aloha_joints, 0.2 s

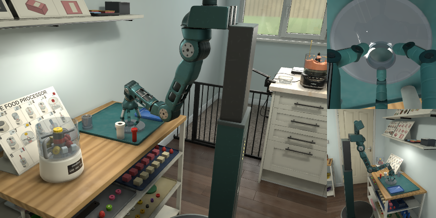R joints 16 16 97 -22 -79 -147, 490 -163 36, 0 0 -100, -62 79 0, 46, tips 0 -32 153, 26 15 153, -28 16 153. Torso joints 682. Base. Camera -258 1192 699, 35 -87 -35, -93 -38 2
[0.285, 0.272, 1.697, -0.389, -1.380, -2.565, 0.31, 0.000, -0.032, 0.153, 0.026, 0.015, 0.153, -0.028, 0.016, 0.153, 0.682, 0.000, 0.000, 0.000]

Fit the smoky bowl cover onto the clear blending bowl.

[0.285, 0.271, 1.696, -0.389, -1.380, -2.565, 0.19, 0.000, -0.005, 0.140, -0.005, -0.003, 0.133, 0.005, -0.003, 0.132, 0.682, 0.000, 0.000, 0.000]
